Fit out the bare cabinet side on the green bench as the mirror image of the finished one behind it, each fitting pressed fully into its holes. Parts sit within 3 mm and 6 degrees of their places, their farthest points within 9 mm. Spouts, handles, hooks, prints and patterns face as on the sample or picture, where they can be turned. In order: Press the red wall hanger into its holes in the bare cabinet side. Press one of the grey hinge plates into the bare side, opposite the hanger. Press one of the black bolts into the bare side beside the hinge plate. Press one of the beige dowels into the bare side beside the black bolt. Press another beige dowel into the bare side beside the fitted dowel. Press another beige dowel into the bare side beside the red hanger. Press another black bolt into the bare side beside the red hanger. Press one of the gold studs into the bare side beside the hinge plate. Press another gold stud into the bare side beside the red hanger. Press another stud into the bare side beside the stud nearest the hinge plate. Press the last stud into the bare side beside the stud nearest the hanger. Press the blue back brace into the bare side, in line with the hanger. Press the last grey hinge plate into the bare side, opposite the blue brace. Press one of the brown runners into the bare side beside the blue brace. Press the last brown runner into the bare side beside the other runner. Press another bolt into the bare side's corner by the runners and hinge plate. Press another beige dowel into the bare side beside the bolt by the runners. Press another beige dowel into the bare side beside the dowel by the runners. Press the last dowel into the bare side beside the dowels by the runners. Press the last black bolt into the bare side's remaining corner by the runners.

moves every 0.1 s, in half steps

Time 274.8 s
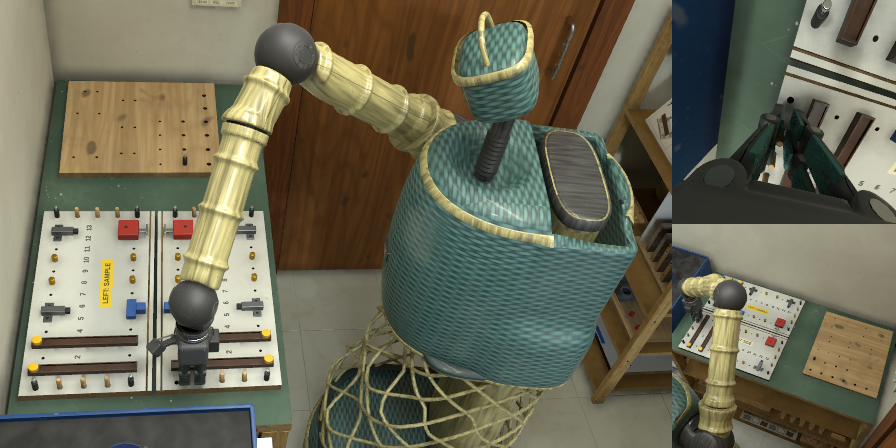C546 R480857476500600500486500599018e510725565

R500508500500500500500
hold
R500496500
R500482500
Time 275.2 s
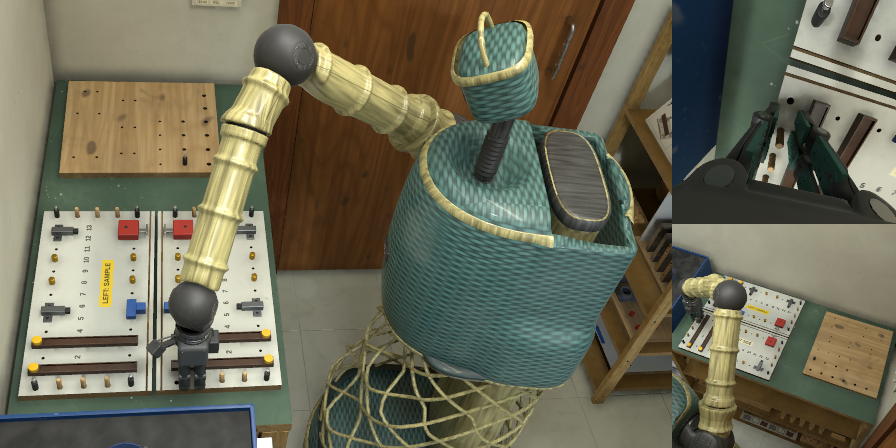C546 R480857475500600500486500599022e510725565

R500466500
R501462502e508486514
R501470502e505490513
R500484500e501496506
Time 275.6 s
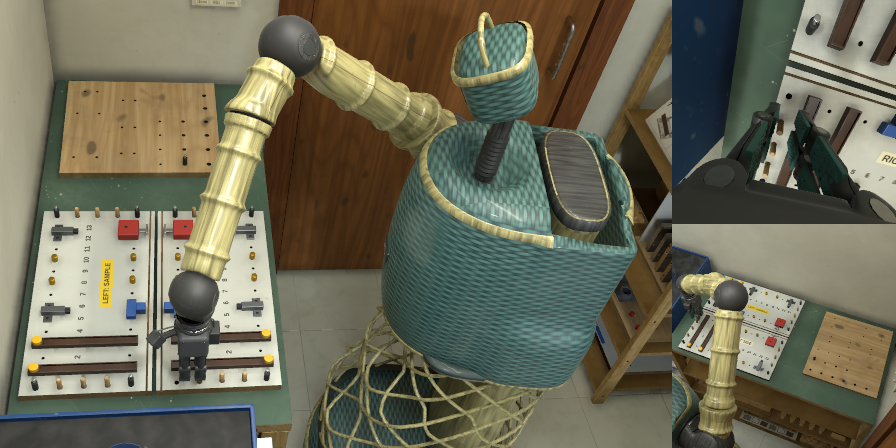C546 R480850476500600500486500599022e511722568

hold
R502500499
R500500500500500500477
hold
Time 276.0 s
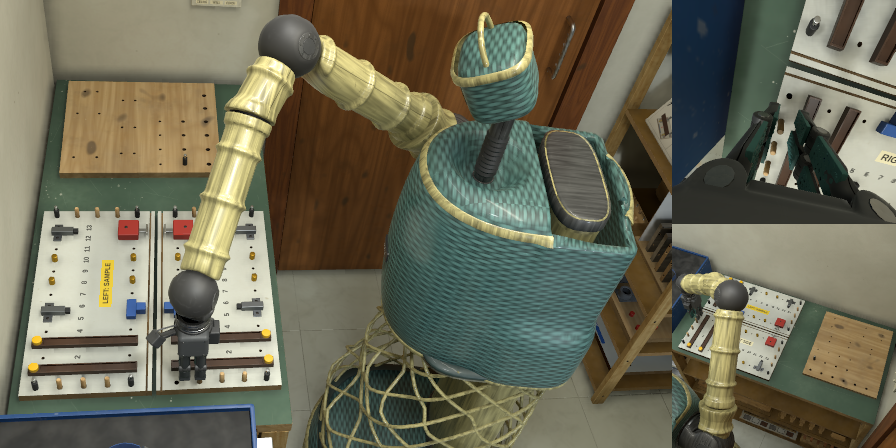C546 R480849475500600500486500599018e511722568

hold
hold
hold
R502508499
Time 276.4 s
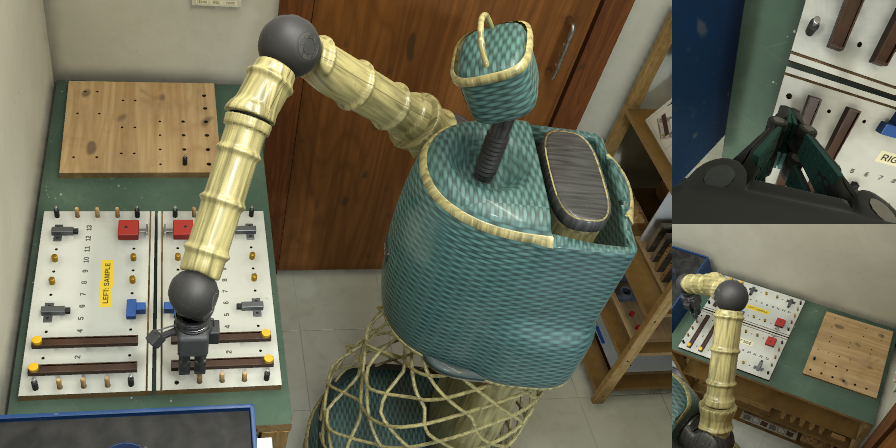C546 R480849475500600500486500599000e511722568

R502518499
R500522500
R500522500
R500530500
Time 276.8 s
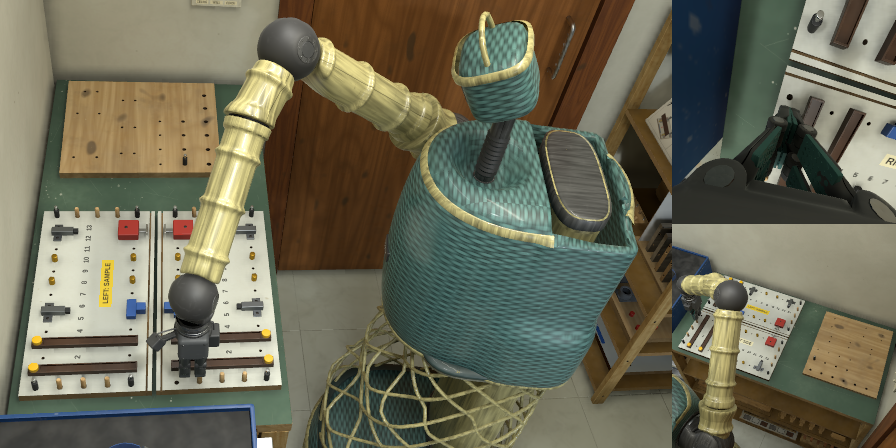C546 R480852475501600500486500599000e511723567

R500532500
R500530500
R500528500
hold
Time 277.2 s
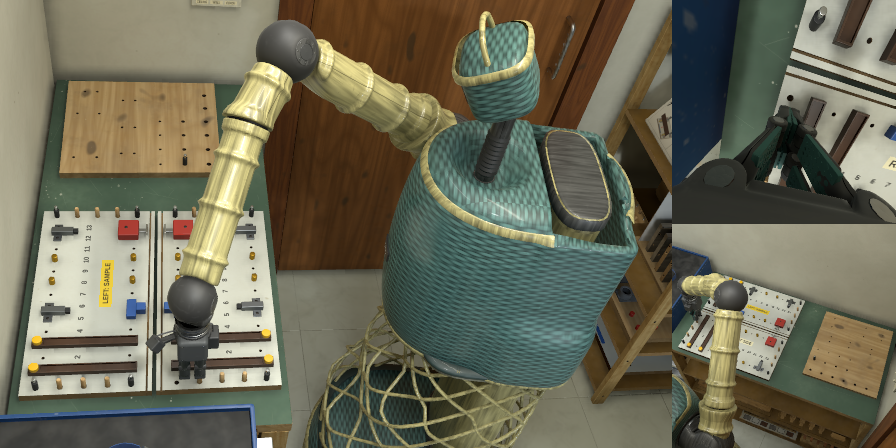C546 R480853475501600500486500599000e510724567

hold
R500510500
R499492503e506490506
R497468520e507480526
